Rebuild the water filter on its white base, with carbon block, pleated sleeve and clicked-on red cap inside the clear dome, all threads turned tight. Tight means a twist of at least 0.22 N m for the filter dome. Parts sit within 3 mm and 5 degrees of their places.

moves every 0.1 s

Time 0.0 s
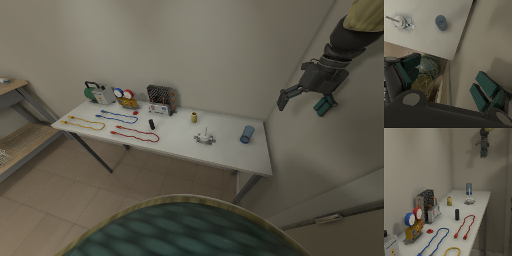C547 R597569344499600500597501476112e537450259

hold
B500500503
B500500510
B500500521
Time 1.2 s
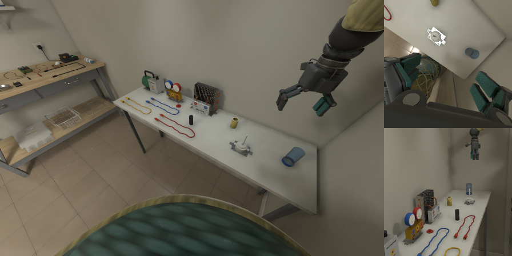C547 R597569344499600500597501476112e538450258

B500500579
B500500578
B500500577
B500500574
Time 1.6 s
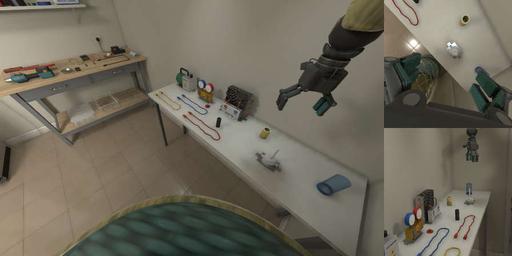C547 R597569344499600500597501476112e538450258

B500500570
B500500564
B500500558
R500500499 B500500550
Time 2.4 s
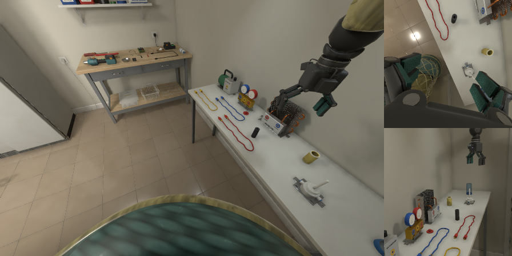C547 R597569344499600500597501476112e537450258

R501500499
hold
hold
R500499500
hold
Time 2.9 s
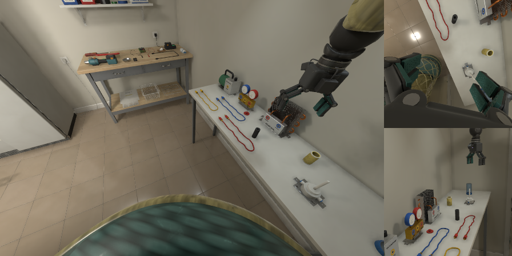C547 R597569344499600500597501476112e537450259

hold
hold
R501510507500500500460
R502521516500500500460
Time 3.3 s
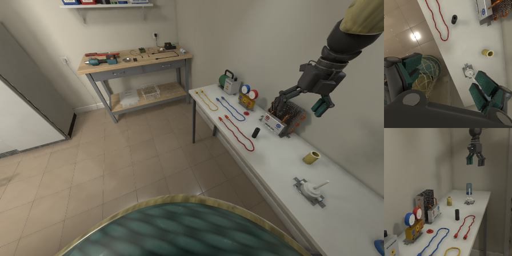C546 R598572346499600500597501476102e538450261

R504532524500500500460
R505538528500500500463
R505539530
R504540530e513519542
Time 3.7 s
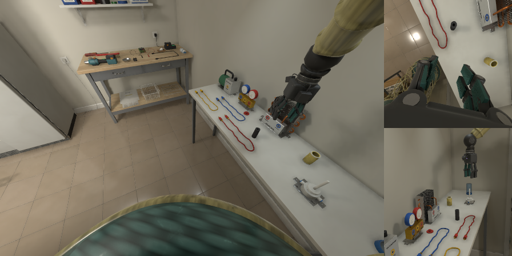C546 R600589358499600499597501476055e545456277

R504540530501500499500
R505540530
R505539530
R505540530
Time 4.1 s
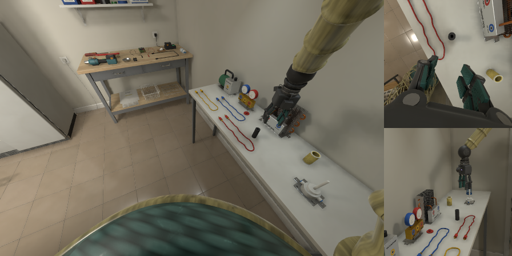C547 R602606371499600499597500476055e551466295

R505540530
R504540530
R504539530e509530534
R504538528
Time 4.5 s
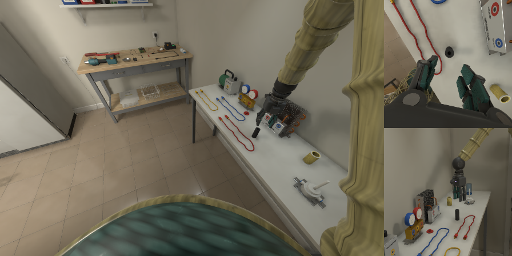C547 R604624384499600499597500476055e557479311

R503533520
R502525512
R501512505
R500503501
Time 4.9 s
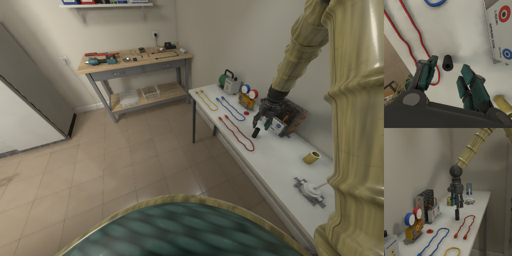C547 R604633389499600500597500476055e560487319

R500499500501500499500
hold
hold
R500509500
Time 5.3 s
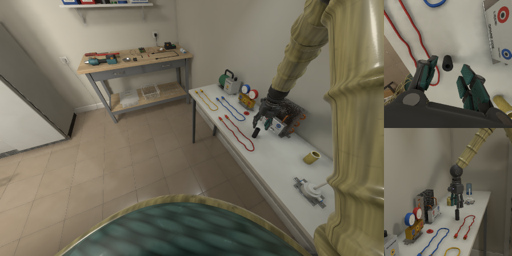C547 R605634389500600500597500476055e560487319

R500518500
R500524501
R500525500
R500520500
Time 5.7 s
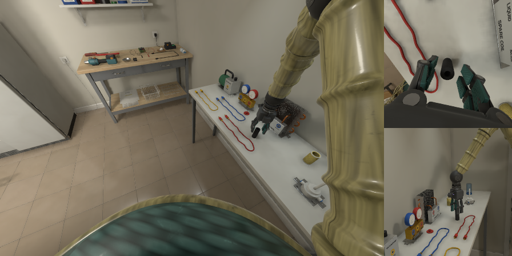C547 R605644389500600500597500475055e563492323

R499513500
R499505500
hold
hold
R500500500500500500467
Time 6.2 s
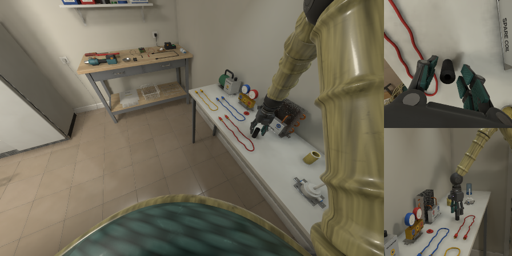C547 R605646389500600500597500475055e564494324

hold
hold
hold
hold
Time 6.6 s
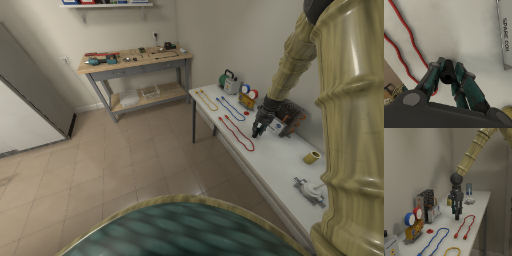C547 R605647389500600500597500475026e564494324

hold
hold
hold
R501486496
R503473491e496481485
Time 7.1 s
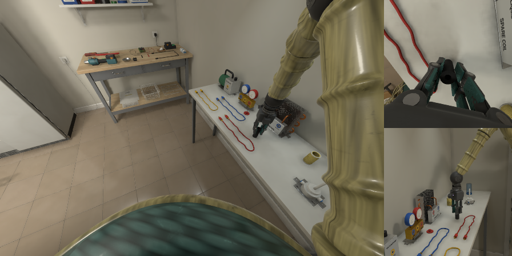C547 R605643387500600500597500475026e563493323

R509469476e500474478
R515473462e507471474
R519476455e512470471
R520478454e513473471
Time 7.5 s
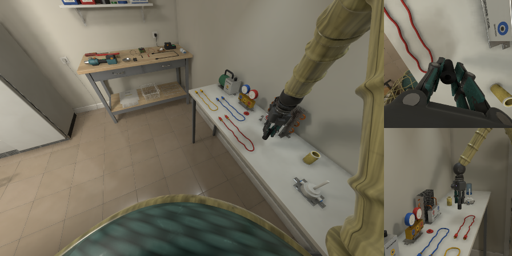C547 R612631372500600501597500475026e566480312

R519479453e512474470
R519479453e511476469
R519479453e510477468
R520479453e509478467
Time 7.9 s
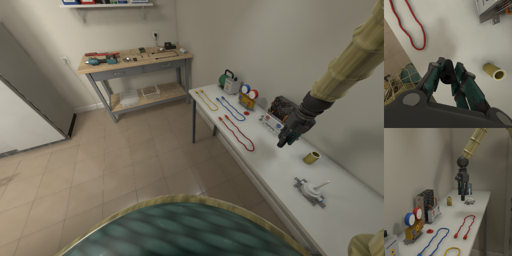C547 R621622351500600501597500476026e572469297

R519479453e509479467
R519479453e508480466
R519479453e506481466
R519479453e505482465
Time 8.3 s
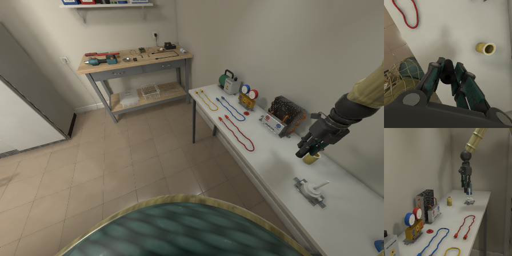C547 R630613330500600501597500476026e576459281

R519479454e503484465
R519479454e502485465
R520480453499500500500e502487465
R519484455e503489468
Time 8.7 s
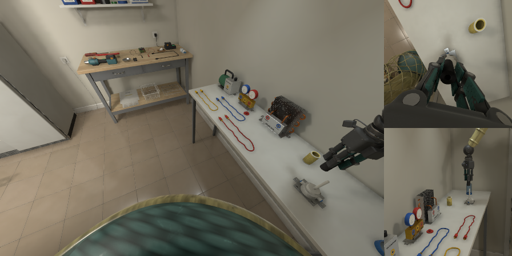C546 R639604310500600501597500476026e579452265

R514497467e507496482
R509509481e511501497
R504510492e507503504
Re502501503
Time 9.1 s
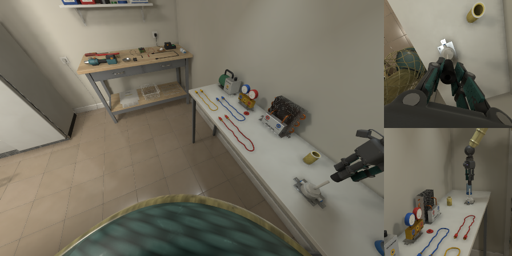C547 R642607302500600500597500476026e582451260

R499499499500500500500
hold
R501502501
R502511502
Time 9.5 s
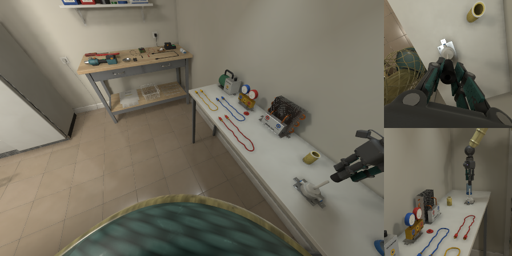C546 R642608303500600500597500476026e583452260

R501519502
R500520501
R500517501
R500515500
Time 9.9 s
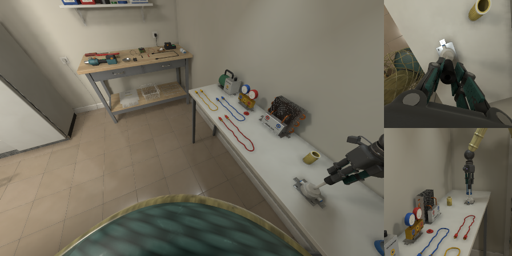C547 R642616303500600500597500476026e590455265

R500517500
R499524500
R499531500
R500532501
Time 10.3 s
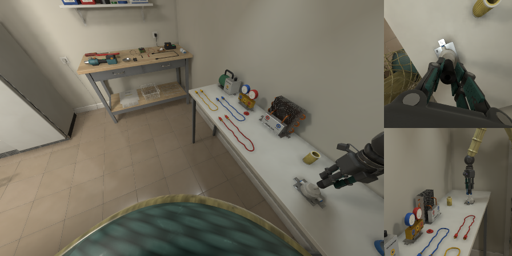C547 R642628303500600500597500476026e598460271

R500529500
R499520500
R499512500
R499505500
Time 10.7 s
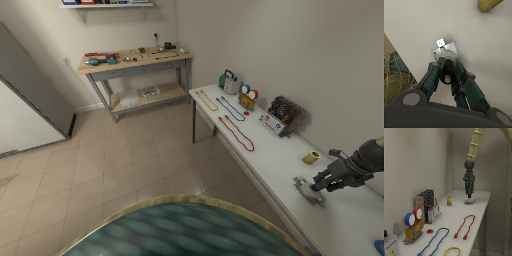C547 R642636303500600500597500476026e606466276

hold
hold
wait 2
R500500500500500500521
hold
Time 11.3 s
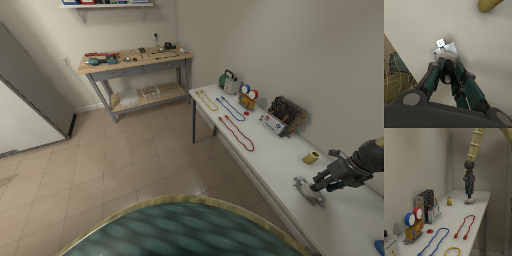C547 R642636303500600500597500476032e606466276

hold
hold
hold
hold
R500486500500500500523
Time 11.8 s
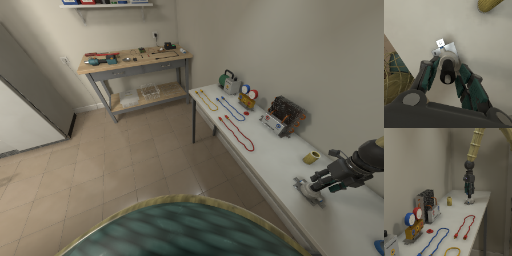C547 R642636303500600500597500475047e606466276

R501472502e476484488
R506466513e473486492
R513470526e480493500
R521487537e495505515
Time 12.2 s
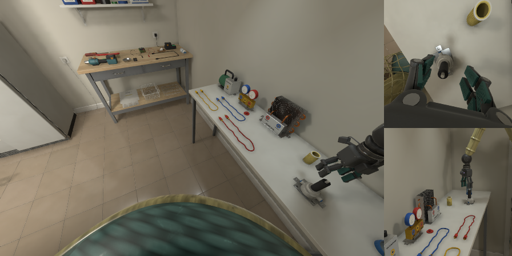C546 R647622311500600501597500476070e597460273

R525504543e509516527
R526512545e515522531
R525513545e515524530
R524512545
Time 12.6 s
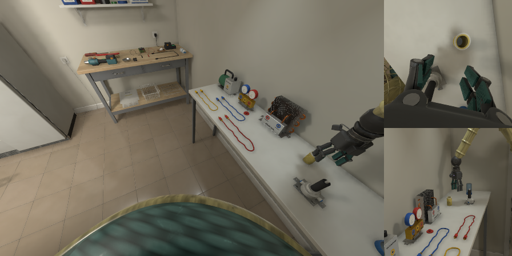C547 R658627330499600500597501476070e601469286

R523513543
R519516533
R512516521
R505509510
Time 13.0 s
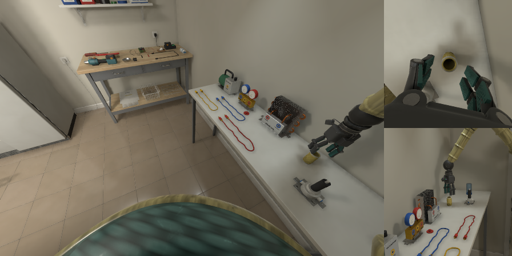C547 R665633343499600500597501476070e607479296

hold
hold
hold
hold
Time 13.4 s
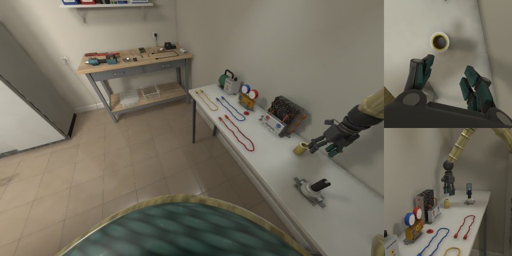C547 R665633343500600500597500476070e608479296

hold
hold
R496498510
R491497523
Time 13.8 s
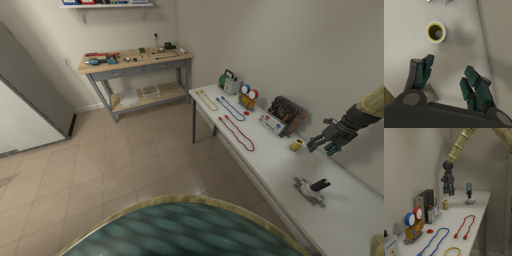C546 R664633347500600500597500475070e607480297

R487497533
R485497538
R488501531
R492506521
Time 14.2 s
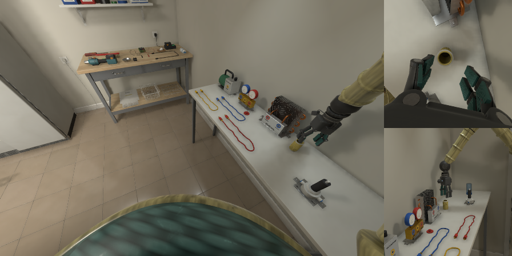C547 R658633360500600500597500476070e601483304

R496506510
hold
hold
hold
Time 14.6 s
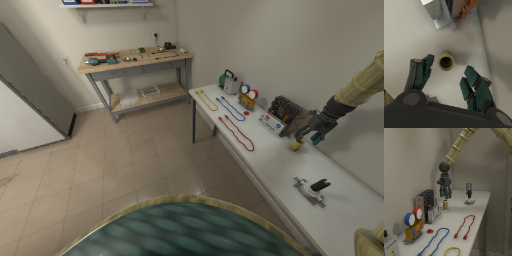C546 R658634362500600500597500475070e601485306

hold
hold
R498507504
R496515507e499511512
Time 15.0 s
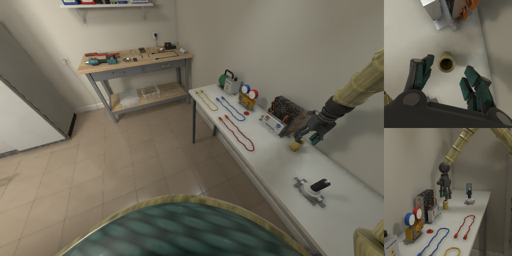C546 R657636363500600500597500475070e601485307

R497522506
R498525504
R499521501
R500513499
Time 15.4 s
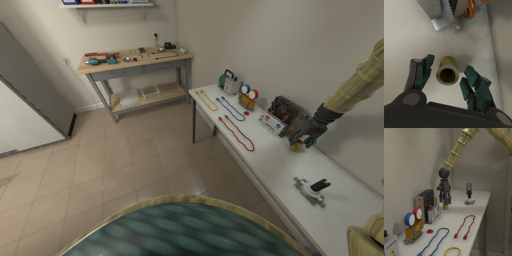C547 R656646364500600500597500475070e602492312

R499506499
R499501500
hold
R500499500500500500466
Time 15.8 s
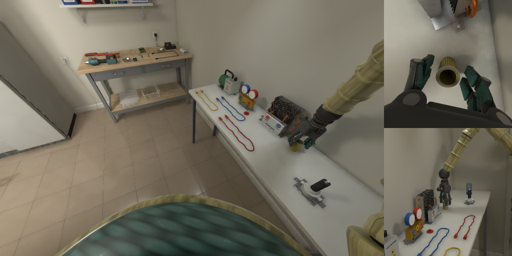C547 R657647364500600500597500475070e603493313

hold
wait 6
R499499500
hold
hold
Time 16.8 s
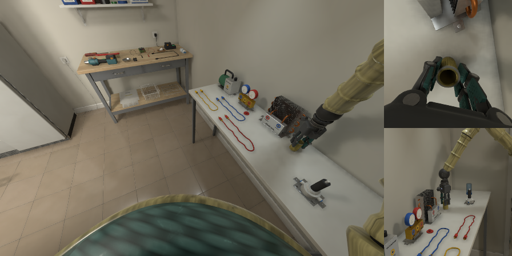C547 R656647364500600500597500475038e603493313

R499485499
R499470497
R496460487500500499500
R494457476
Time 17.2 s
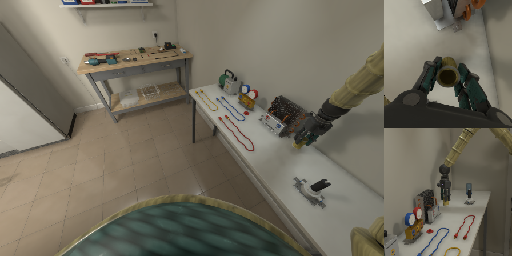C547 R656636362500600500597500476038e599485307

R491462466
R490470457e487468467
R489475453e487470466
R488476452e487471465
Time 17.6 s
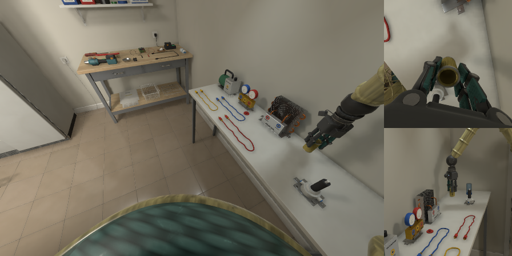C547 R652622345501600501597500476038e594470292

R488476452e487472464
R488476452e486474463
R488476452e484476462
R488476452e482478462
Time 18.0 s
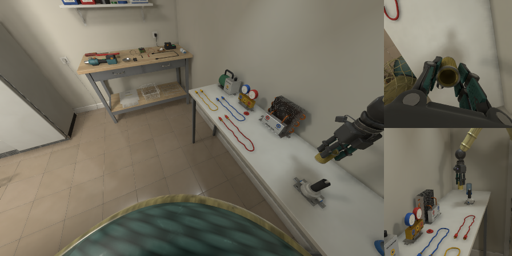C547 R647611324501600501597500476038e588459275

R488477452e481480462
R489481454e482483464
R491495466e492491478
R494509479e502498494
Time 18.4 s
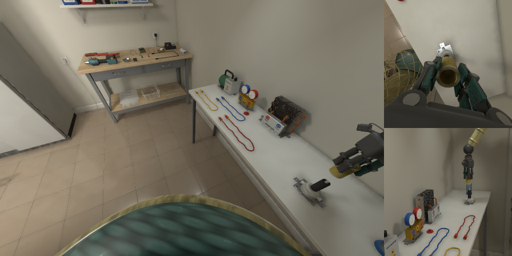C546 R643604305501600501597500476038e582451260

R499510491e504501502
R500504497e502501502
Re499500501
hold
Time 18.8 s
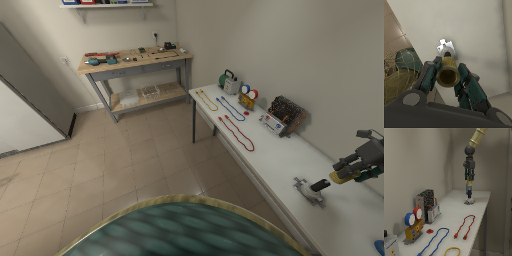C546 R642607302500600500597500476038e583451260

R499502501
R500512502500500501500
R500521502
R500523501
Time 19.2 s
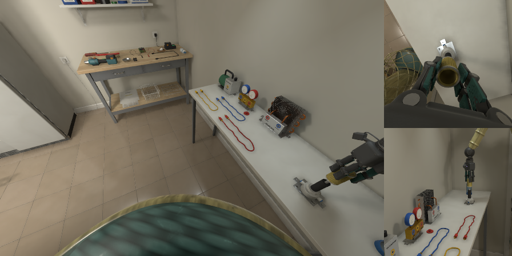C546 R642611303500600500597501476038e587453262

R499522500
R499517500
R499515500
R499520500
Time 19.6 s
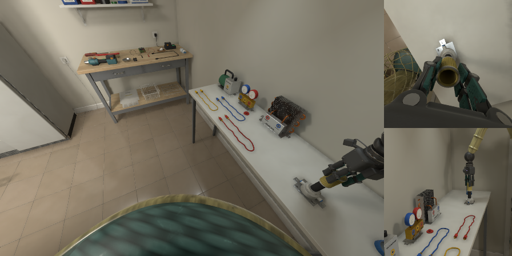C547 R642620303500600500597500476038e594457267

R499527500
R500531501
R500529500
R500520500
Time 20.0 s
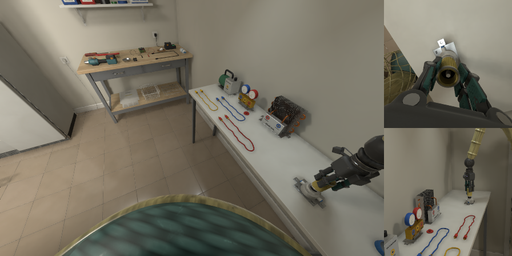C547 R642633303499600500597501476038e604464274

R499512500
hold
hold
hold
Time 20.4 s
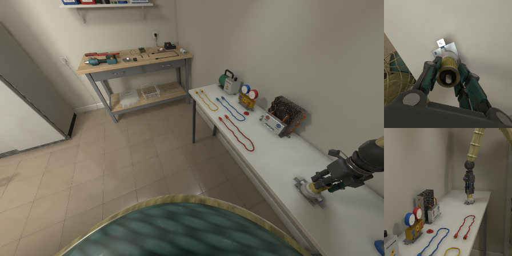C547 R642636303500600500597500476038e606466276

R500500500
hold
hold
R499499500500500500524
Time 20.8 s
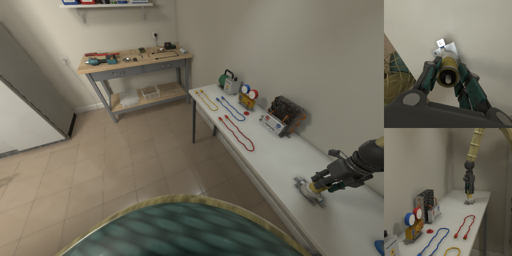C547 R642636303500600500597500476038e606466276

hold
hold
R500500500
hold
hold
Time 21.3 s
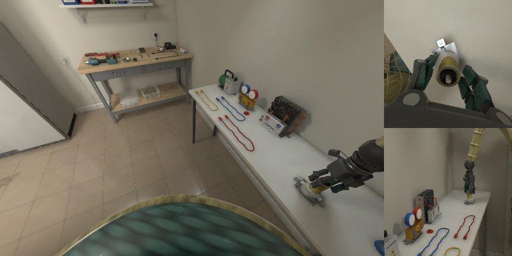C547 R642636303500600500597501476062e606466276

hold
R500487500
R499473501500499500470e478484487
R496462508500497500500e468481486
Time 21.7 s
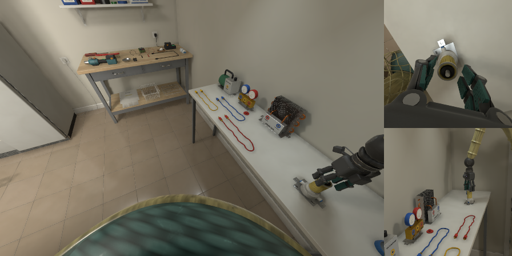C546 R642629304499600500597501477050e602462273

R494459518500495500500e465482488
R493471533500494500500e472491501
R491487545500492500500
R490500551500491500500
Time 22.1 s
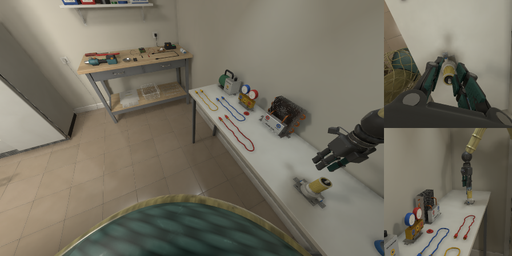C546 R638618319500600500599500487032e590458273

R489505551500491500500
R489506550500491500500
R489506551500491500500
R489506551501490500500
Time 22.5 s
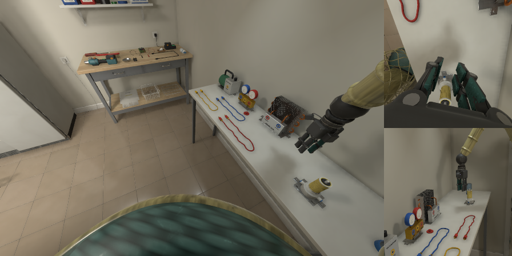C547 R633621342500600499600500501032e587464286

R489507551501490500500e498516526
R489506551501490500500e497517527
R488506552501489500500e498518526
R488506552501489500500e499519525
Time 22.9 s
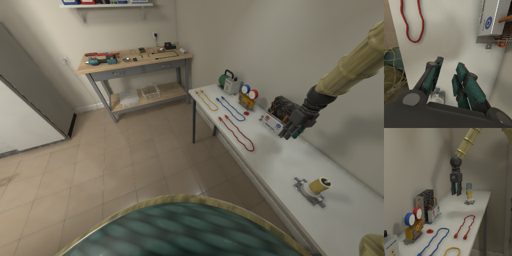C547 R628623364500600500598500517032e585471297

R489507551501490500500e500520525
R489506550501490500500e500521525
R489506550501489500500e500522524
R488506551501489500500
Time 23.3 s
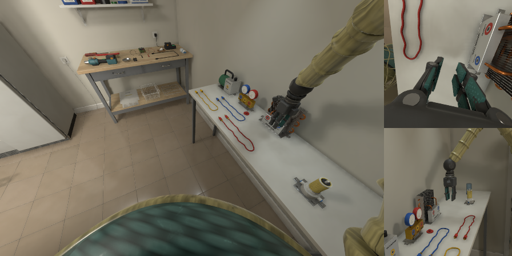C547 R623626387500600500594500533032e584481309

R488506551500490500500
R489506551500490500500
R489507551501489500500
R489506551501490500500
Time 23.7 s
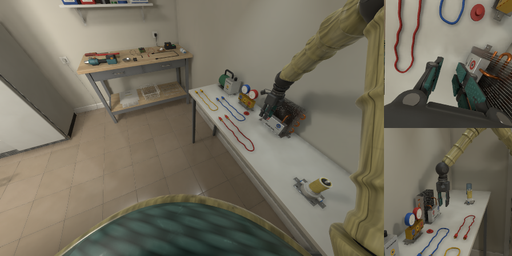C547 R618629409500600499588500547032e584493320

R489506551501490500500
R488506552501490500500
R489507551501491500500e496537525
R489509551501491500500
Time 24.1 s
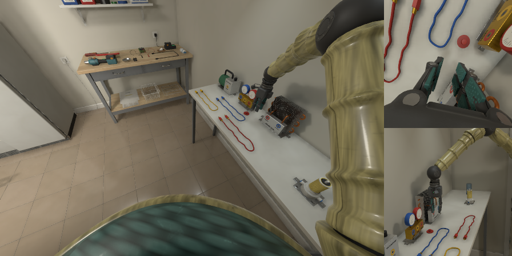C547 R613632432500600499580501560032e583509331

R489513549501491500500
R491524541501492500500
R493533532502493500500
R496533518502494500500
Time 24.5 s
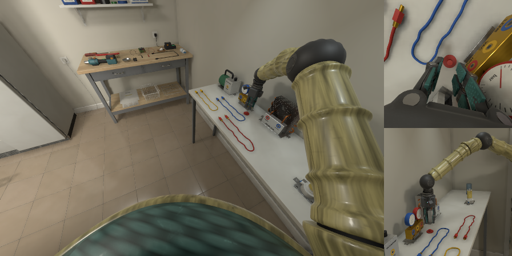C547 R609643448500600500573501569032e583530341

R499525507
R500513501501499499500
hold
hold
